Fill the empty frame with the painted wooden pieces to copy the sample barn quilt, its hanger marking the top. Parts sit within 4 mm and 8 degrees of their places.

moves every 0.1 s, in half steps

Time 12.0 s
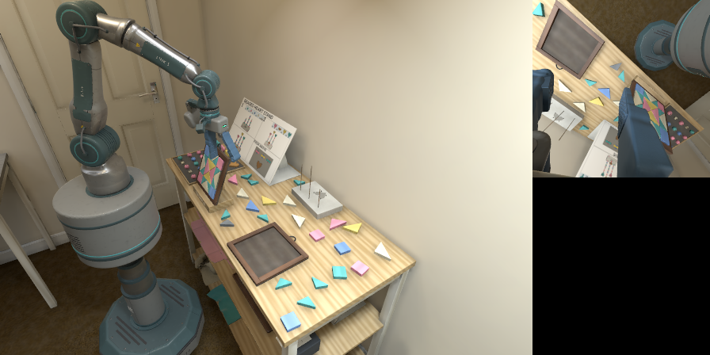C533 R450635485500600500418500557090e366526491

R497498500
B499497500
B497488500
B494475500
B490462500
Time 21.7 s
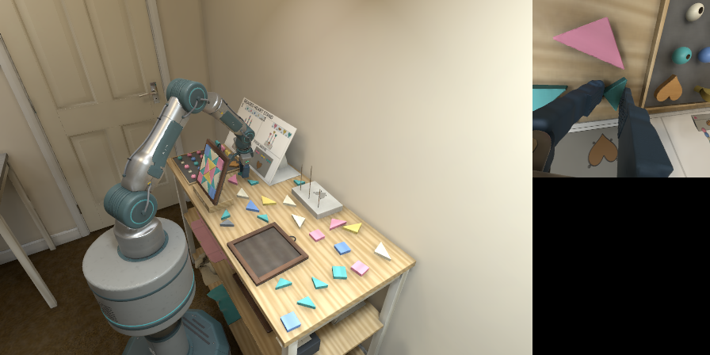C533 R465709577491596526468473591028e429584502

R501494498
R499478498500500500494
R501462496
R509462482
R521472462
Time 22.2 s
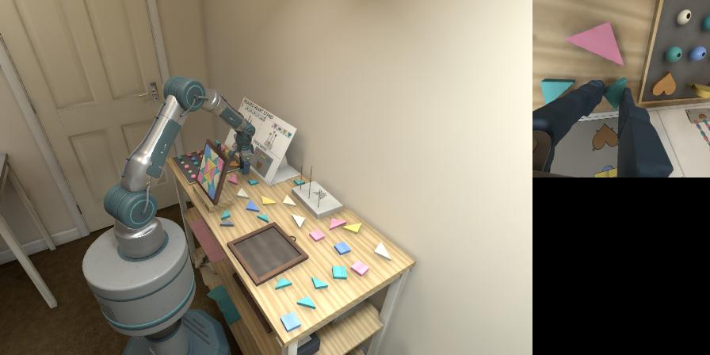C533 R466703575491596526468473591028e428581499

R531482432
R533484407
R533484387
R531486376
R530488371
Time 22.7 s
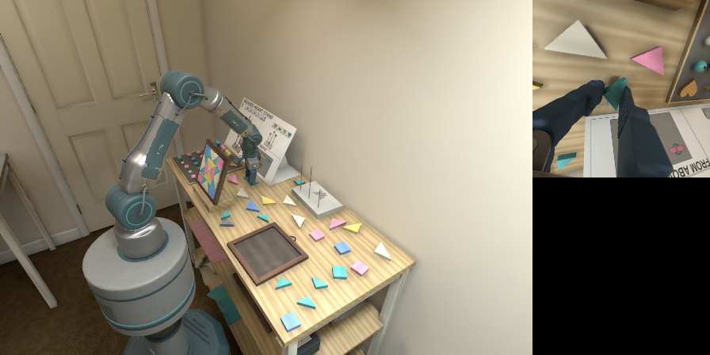C533 R474700552491596527468472591028e430574486

R529490369
R527490368
R523492367
R520494369498506499500
R518496368498512499500
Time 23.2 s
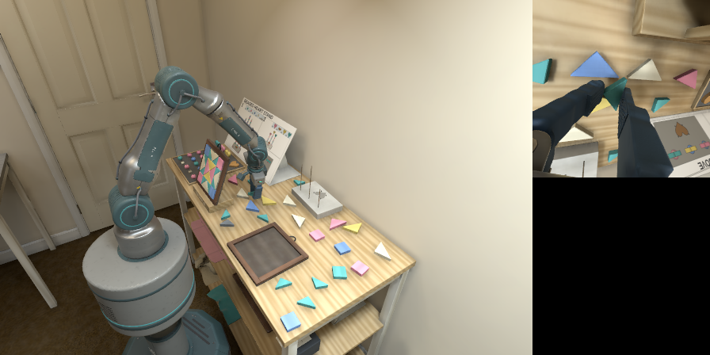C533 R482698516492596527471471591028e430567469

R517496368498520500500
R515498368498524500500
R510500370496530499500
R506502370496534501500
R502502372496534500500
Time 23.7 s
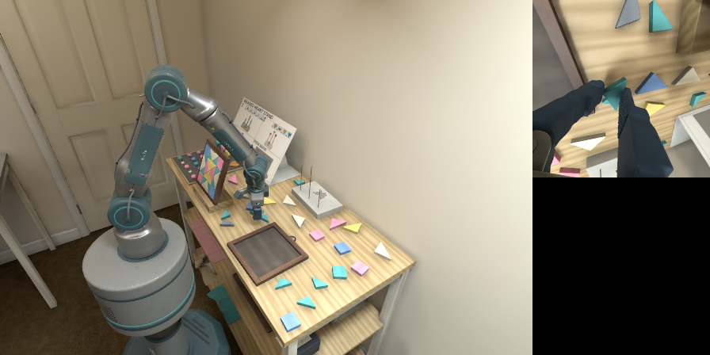C533 R485698483498596528494472596028e428563453

R500504372498534500500
R495506380498532500500
R489508393498530500500
R481510418496524501500
R476512444496516501500
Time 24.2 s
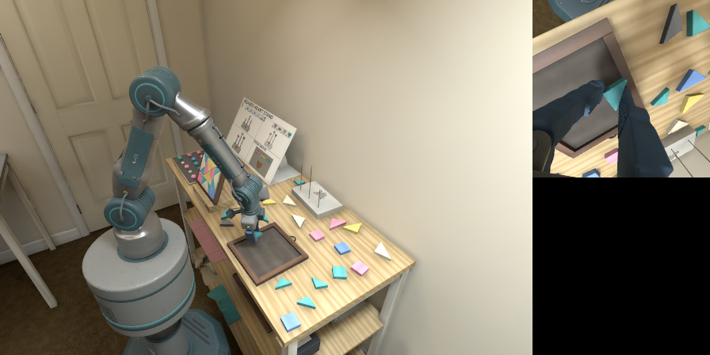C533 R483700457505596528518472594028e425561441

R482508471498508499500
hold
hold
hold
hold
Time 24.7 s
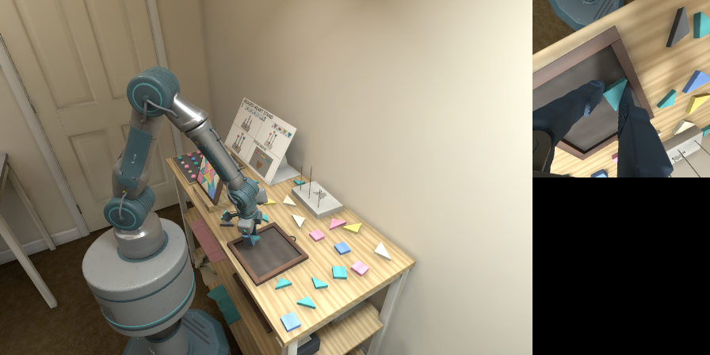C533 R481701455506596527520472594028e425560440

R496506499504500499500
R492514500505500496500
R493522498505500496500
R495524497
R498520499
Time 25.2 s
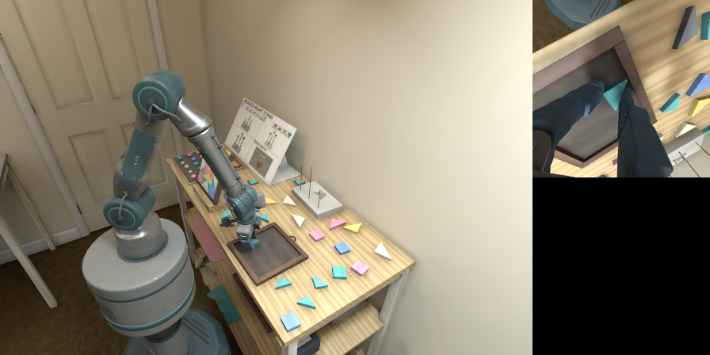C533 R481706454507595530519469593028e428562439

R498512501
R496504501
hold
hold
R496500501500500500510
R498500501500500500504
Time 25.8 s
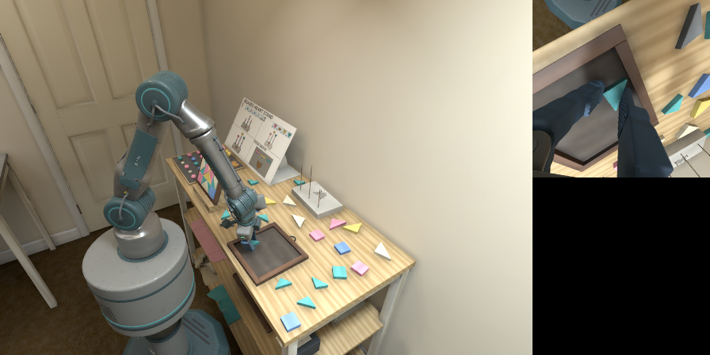C533 R481707454507595530519469593030e430563438

hold
R498498499
R498488499
R498470499
R503458510500492500500
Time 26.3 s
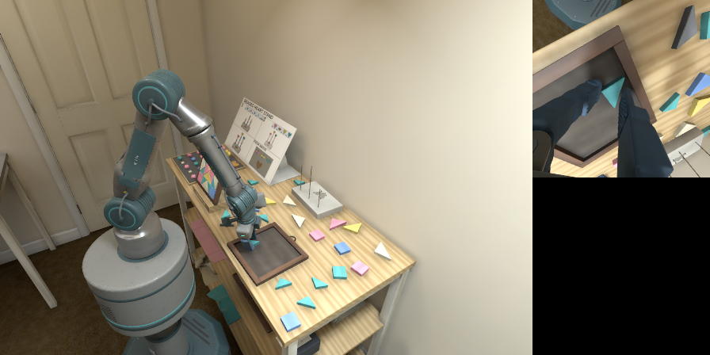C533 R481704454507595530519469593032e428562439

R512454526500476500500
R518458551500454500503
R520462573498432500500
R513468591498416500500
R509474602500406500500
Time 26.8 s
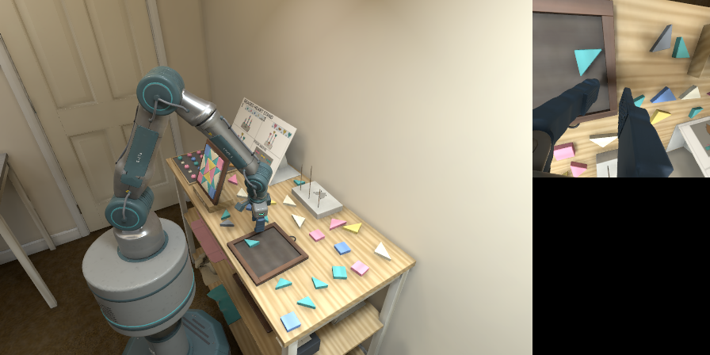C533 R485695471491596528469471590035e427562445

R504480604500400500500
R501482604500398500500
R497486605500398500500
R495492607500400500500
R493498606500400500500
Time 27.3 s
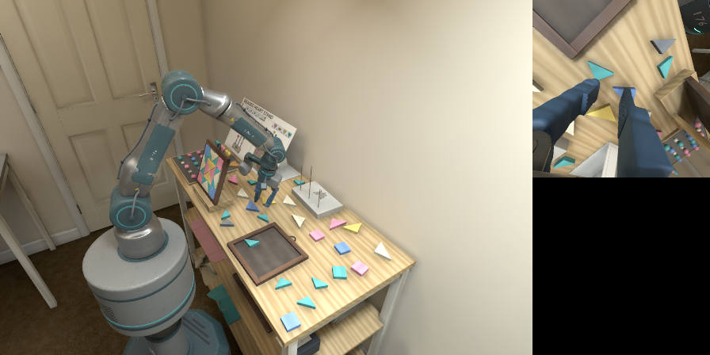C533 R486692495474596512413472540035e435568462

R491502605502400499500
R488506605502400499500
R486510605502400498500
R485514605500400498500
R482518607500400498500
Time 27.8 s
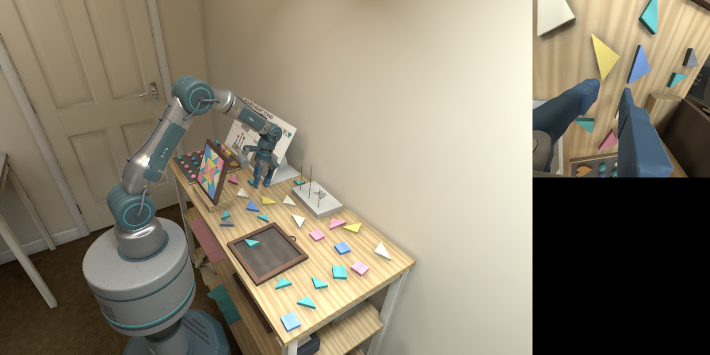C533 R483695525477596485419472448035e438577483

R480524607501404498500
R476528602504410498500
R474532586504422498500
R472538565502442499500
R478532542502464499500
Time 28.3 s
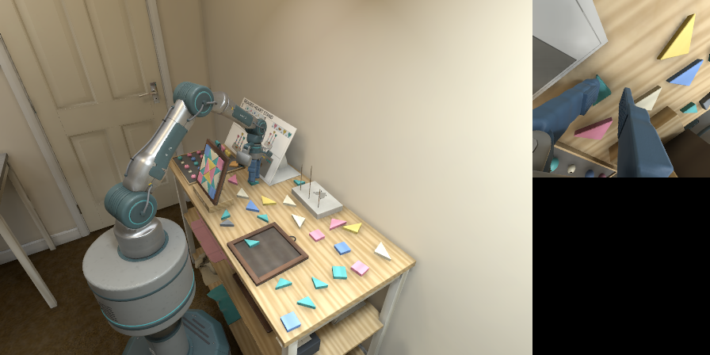C533 R477704547491596475469473409035e434587501

R487516519502484499500
hold
hold
hold
R499512498
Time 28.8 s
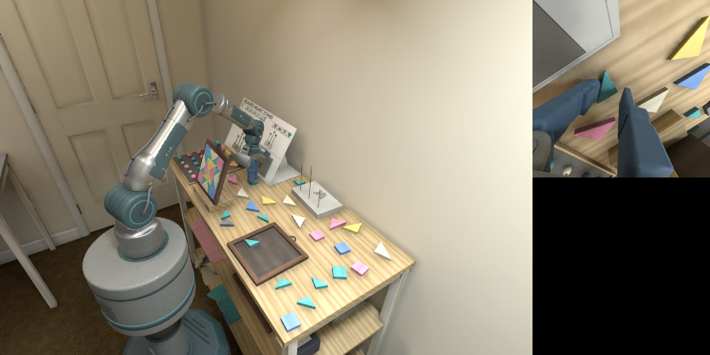C533 R476705549493597475473474407035e433588503

R499522496
R497520497
R497508499
hold
R499498498500500500488
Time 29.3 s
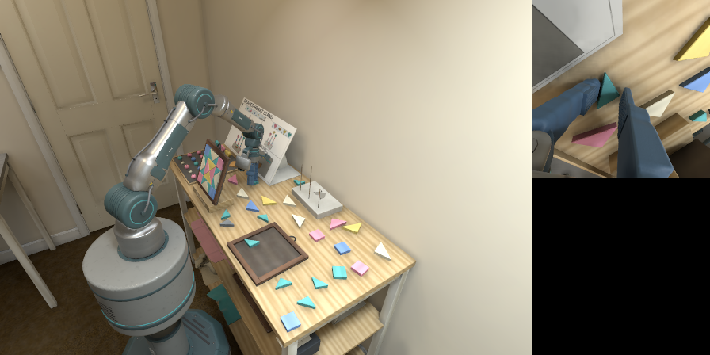C533 R476709549493597475473474407035e434590504

hold
hold
hold
R499494498
R499478498500500500494
R500462496500504500500
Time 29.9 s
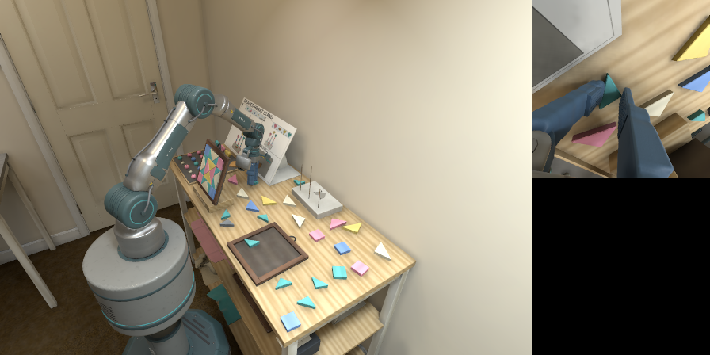C533 R476707549492597475473474407027e433589504

R512460481500516500500
R525470458500534500500
R529478429500558500500
R523480408500576500500
R516482391500590500500
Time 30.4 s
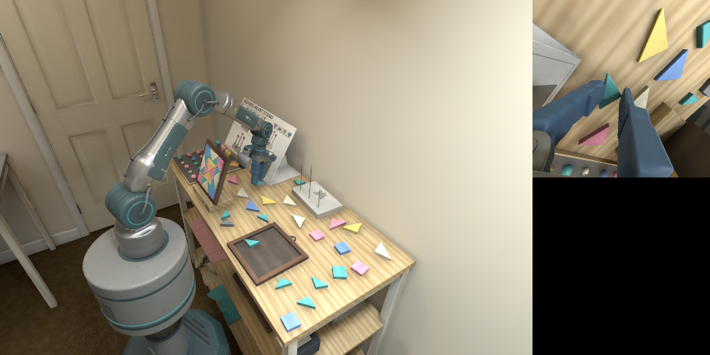C533 R481700536484597480440474424027e437583494

R512484384500598500500
R507488383500600500500
R503490384500600500500
R499492384500600500500
R497494385500600500500
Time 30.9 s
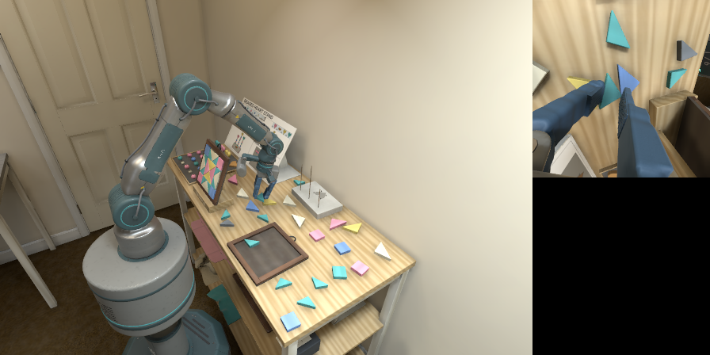C533 R484698507474597500403474498027e438572472

R494496386500600500500
R492498385498600500500
R489500385498600501500
R489502384497600499500
R489504382499600499500
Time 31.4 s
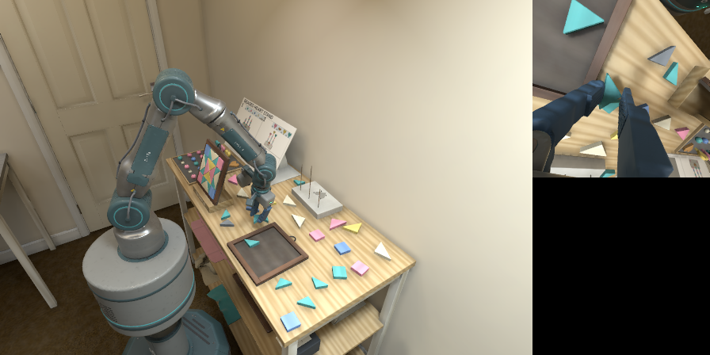C533 R482698477484596521439474575027e432564451

R488504381498600499500
R489506387498594499500
R487508398498586499500
R487514419498568500500
R486514441496548500500
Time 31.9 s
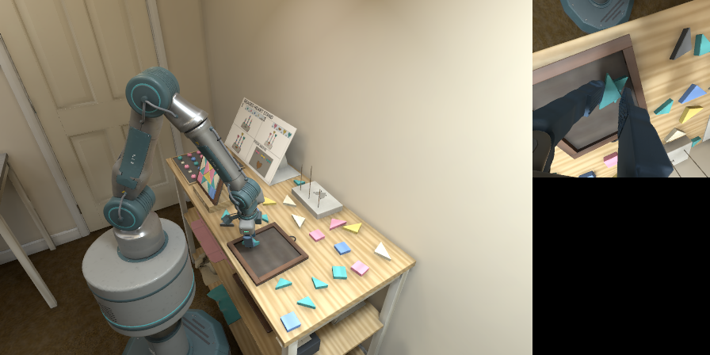C533 R480701450503596527511473596027e424560438

R490510469496524501500
hold
hold
hold
hold
hold
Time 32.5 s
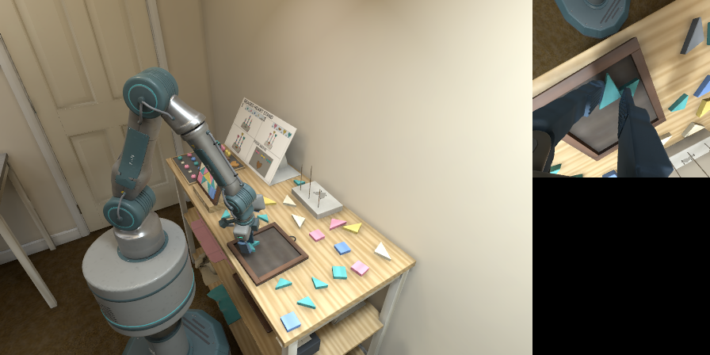C533 R479702446505597525521475594027e424560437

R498496501
hold
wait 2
R498512501502500499500
R498524501
R498522499502500499500
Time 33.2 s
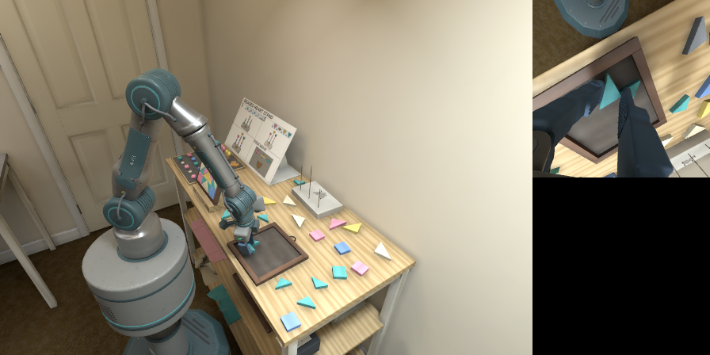C533 R479704447505597525521474594027e427561437

R498508501
R498500501
R498498501500500500500
hold
hold
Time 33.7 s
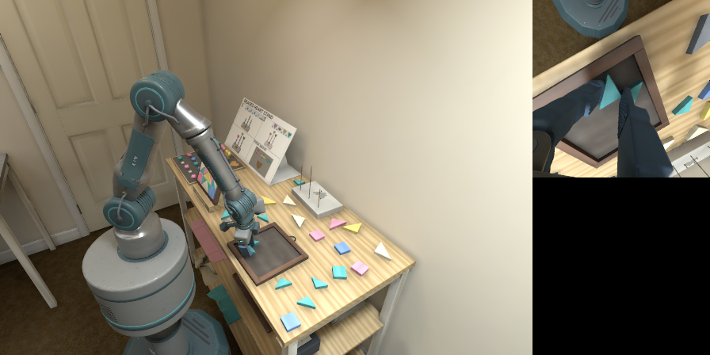C533 R479706447505596526521474594027e428562436

R498498499500500500510
R498498499500500500504
hold
hold
hold
hold
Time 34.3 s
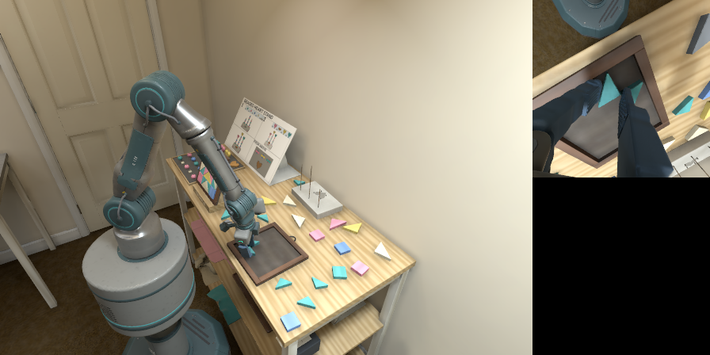C533 R479706447505596526521474594031e428562436

R496488501
R496472501
R501456510500508500534
R506448527498524501500
R511452549496544501500
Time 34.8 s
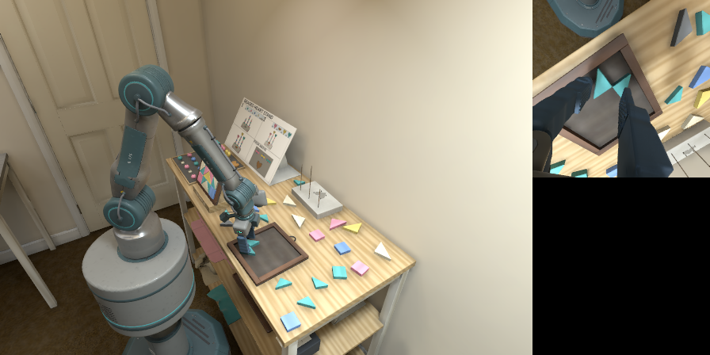C533 R480698450508597524532475591058e421559438

R511464569494560502500
R513474578495568503500
R512480580495568503500
R510484574497568503500
R507490572499568504500
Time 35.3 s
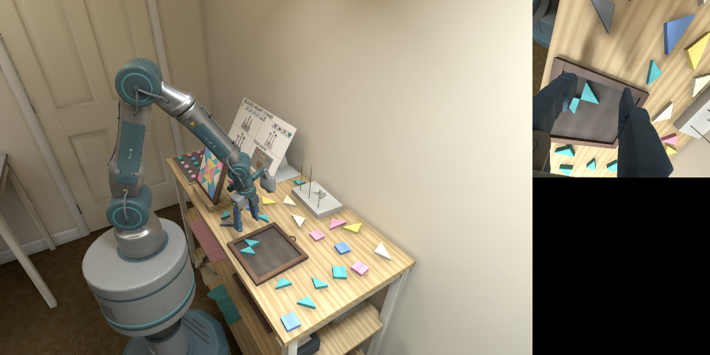C533 R483693469516598511578481560065e414557448

R508492575499568504500
R507496577499570506500
R505498579499572506500
R503504589500578506500
R501508604501582506500
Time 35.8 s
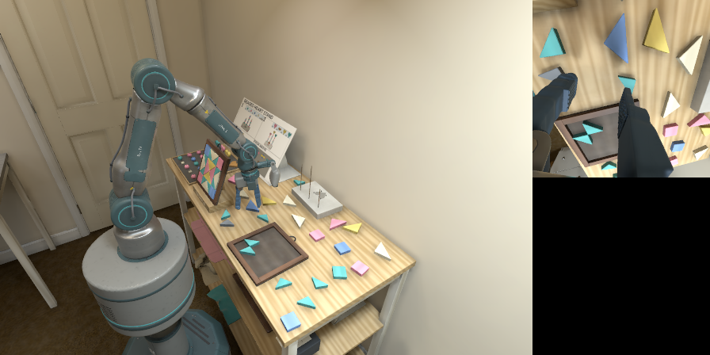C533 R485693488514599501599486509065e418559459

R495516614502574506500
R489524616502556504500
R479530609503532503500
R471536601503512501500
R463542578
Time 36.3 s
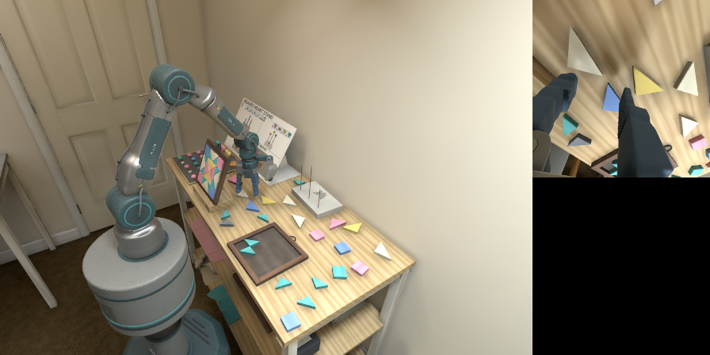C533 R481701518510599496594489468065e425567476

R454548554
R465534526
R482514509
hold
hold
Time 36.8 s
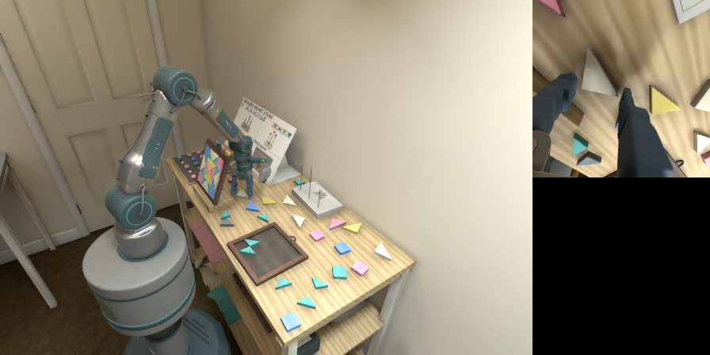C533 R476707523510599496594489468065e426570483

hold
hold
R499500496
R498502494
R497510497
R497516499
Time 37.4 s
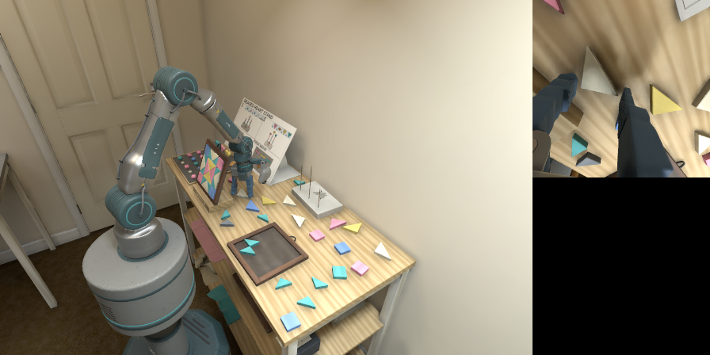C533 R476708523510599497594490468065e426570483

R497514499
R497506499
R497500499
R497498499500500500489
R499498498
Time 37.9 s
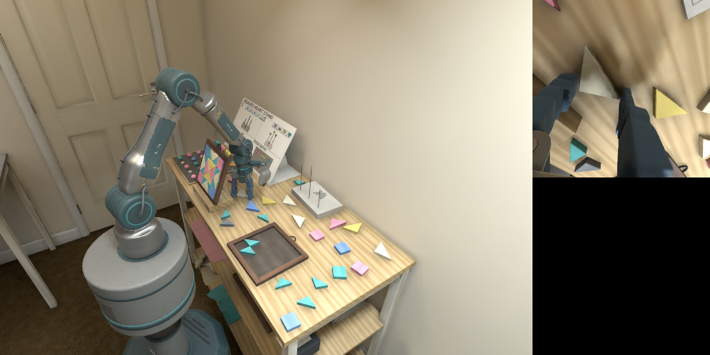C533 R475710523510599497594490468065e427571484

hold
hold
hold
hold
R497494499500500500494
R497478499
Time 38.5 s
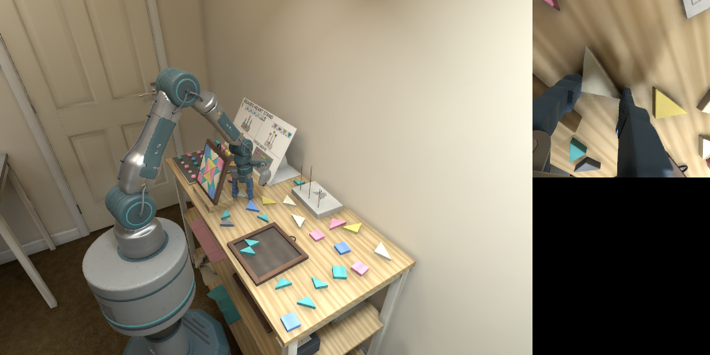C533 R476710523510599497594490468059e427571484

R501462497500498500500
R518458487500484500500
R537466474500464500500
R543476452500440500500
R535478434500422498500
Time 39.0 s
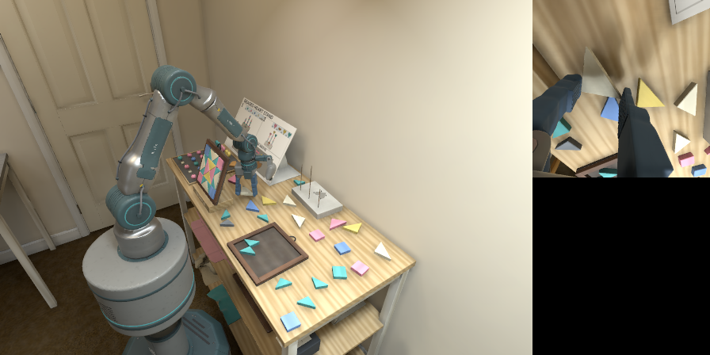C533 R482702518510600499599490491059e426568477

R521480421500408498500
R510484418500404500500
R502488417500402500500
R498490416500402500500
R490490415498400499500
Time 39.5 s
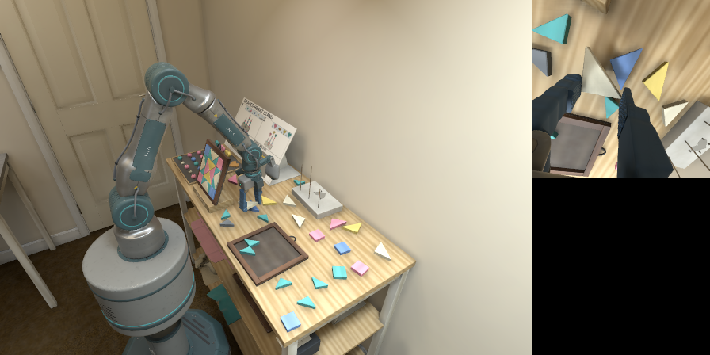C533 R485699500508599507578489561059e425563463

R487492414498402499500
R482496411499400498500
R478498407498396501500
R473500404498392501500
R469500401498392500500
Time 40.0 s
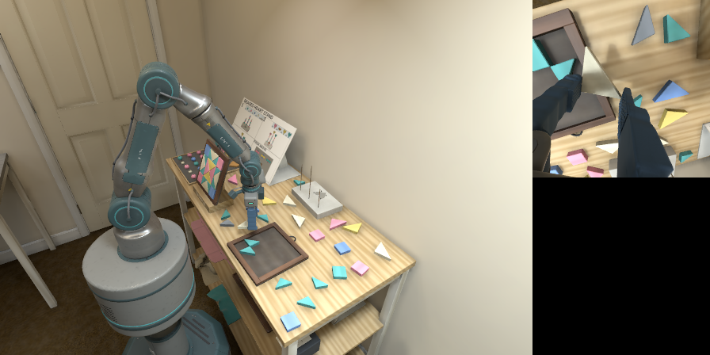C533 R481698474499599512492488599059e423560452

R467502398498392500500
R467506398496390501500
R466508399496394500500
R467510405497400500500
R469512416497414500500
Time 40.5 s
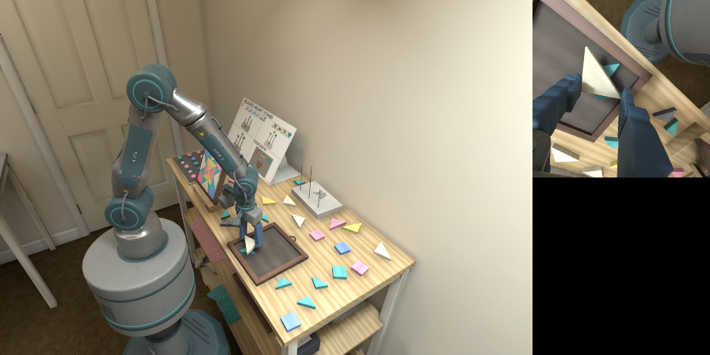C533 R473700449491599507416489553059e423560443

R472516434496434501500
R479514457496456500500
R488506479
R496500493498494501500
hold
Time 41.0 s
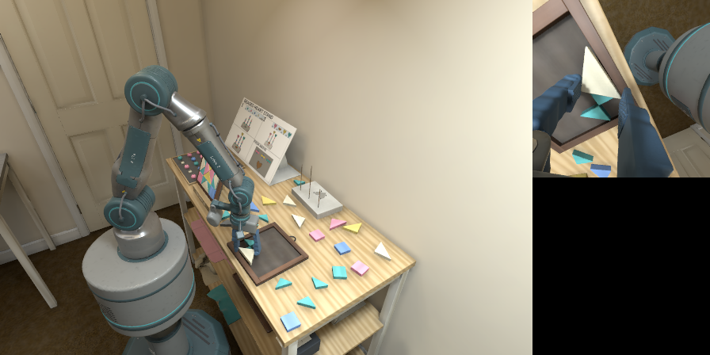C533 R469703439490599502403489522059e423560440

hold
R499504502499502498500
R499510502501504498500
R499512502
R498510501
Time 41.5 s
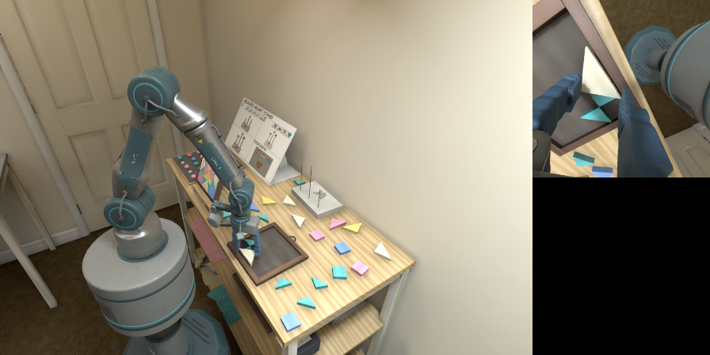C533 R470705440490599503403490523059e425561440

R498506501
R499502502
hold
hold
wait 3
R498498499500500500510
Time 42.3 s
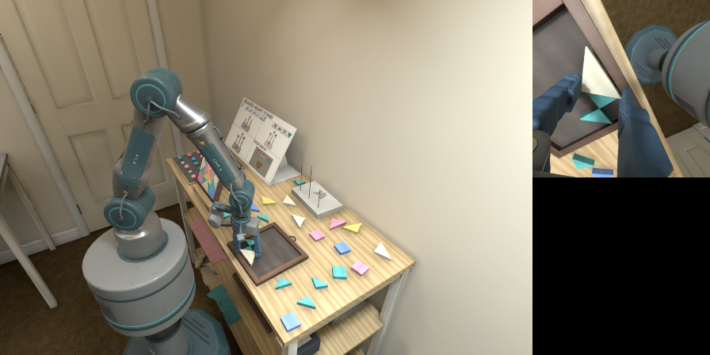C533 R470706440490599503403490524059e426561440

R498498499500500500505
hold
R498498501
R498488501
R498472501
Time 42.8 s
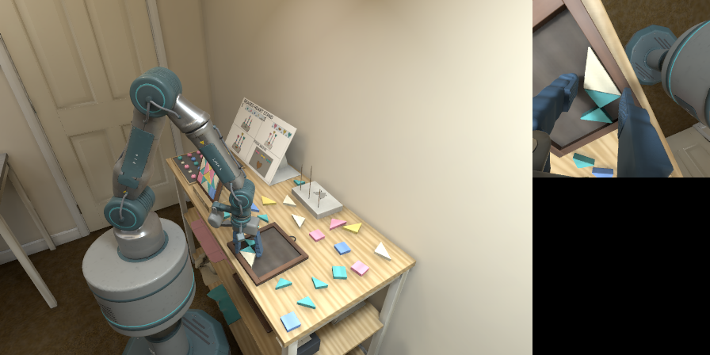C533 R470705440490599503403490524064e426561440

R498458507499500498483
R501454518
R509456541
R521460569
R534462592
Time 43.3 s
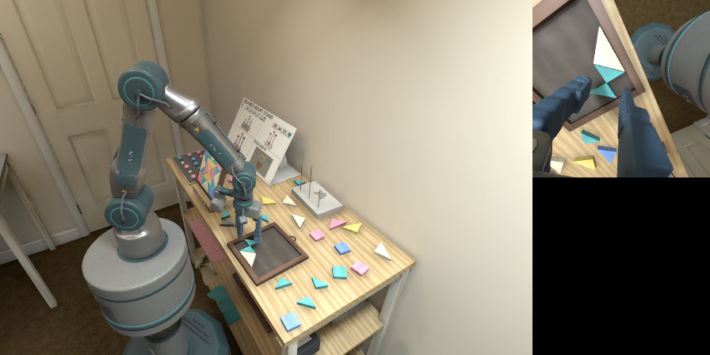C533 R473695451491600502403491524047e418558444

R538464608
R543464617
R544466623
R547468626502496499500
R550472627504486499500
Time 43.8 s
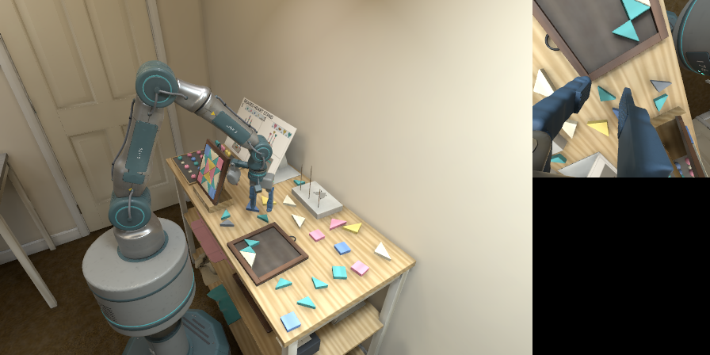C533 R485686481491600501403491522047e422560454

R550474627508472498500
R552478627510460498500
R552484627512454498500
R554490625512450499500
R557496621512450500500
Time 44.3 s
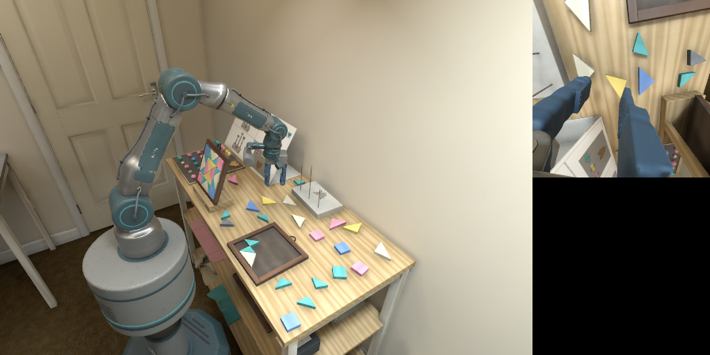C533 R498682513490599505402491484047e432568468

R559502617510450499500
R560510612510454500500
R562518605508464500500
R564526596507478498500
R567534588505490498500
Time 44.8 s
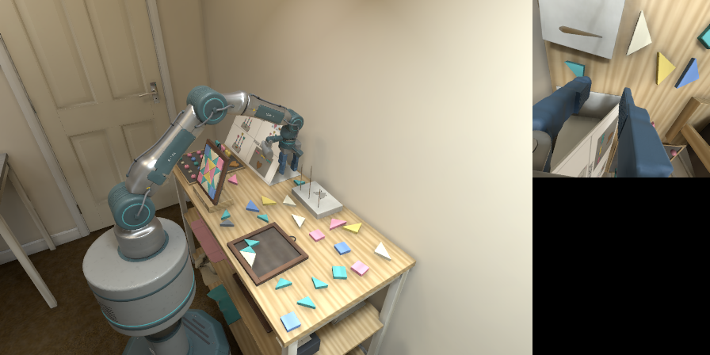C533 R514686540488599507411492455047e448586484

R567544574
R567556560
R559568534
R551578504
R537566487
